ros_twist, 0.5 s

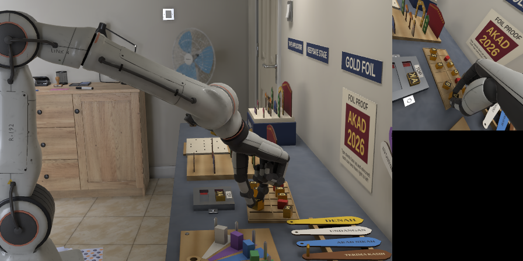R 592 7 858, 4 4 -100, 96 27 5, 2, tips 21 49 176, 25 82 178, 9 64 89, -14 61 80, -31 60 72. Base. Camera 86 -990 1298, 33 92 -23, 94 -34 -3

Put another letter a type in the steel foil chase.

twist: {linear: {x: 0.004, y: 0.000, z: -0.009}, angular: {x: 0.01, y: 0.00, z: -0.63}}
gripper: {position: 0.000}
thumb: {thumb_x: -0.003, thumb_y: -0.020, thumb_z: 0.008}
index: {index_x: -0.003, index_y: 0.020, index_z: 0.012}
middle: {middle_x: 0.000, middle_y: 0.000, middle_z: 0.000}
ring: {ring_x: 0.000, ring_y: 0.000, ring_z: 0.000}
little: {little_x: 0.000, little_y: 0.000, little_z: 0.000}
cmd_vel: {linear: {x: 0.000, y: 0.000}, angular: {z: 0.000}}
